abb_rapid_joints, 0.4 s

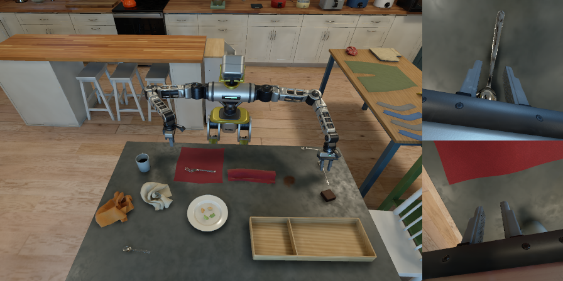R joints 97 86 -97 123 -90 89 -53, 335 -357 142, 1 0 -100, 100 1 1, 26. L joints 80 90 -103 79 99 -48 -13, 397 597 37, 34 1 -94, 3 -100 0, 34. Torso joints 354. Base. Camera 1450 -19 1210, -73 -6 -68, -7 100 -1
T_ROB_R: MoveAbsJ [97.3,85.6,-97.1,123.4,-89.8,89.5,-52.9], vmax, fine, tool0;
T_ROB_R: g_MoveTo 26.2;
T_ROB_L: MoveAbsJ [80.2,89.9,-102.8,78.8,99.3,-48.2,-12.9], vmax, fine, tool0;
T_ROB_L: g_MoveTo 34.1;
Set_torso [354.2];
Set_base [0.0,0.0,0.0];

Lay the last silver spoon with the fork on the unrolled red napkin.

T_ROB_L: MoveAbsJ [78.1,88.3,-104.1,77.3,100.3,-44.9,-12.2], vmax, fine, tool0;
Set_base [0.0,-0.1,0.0];
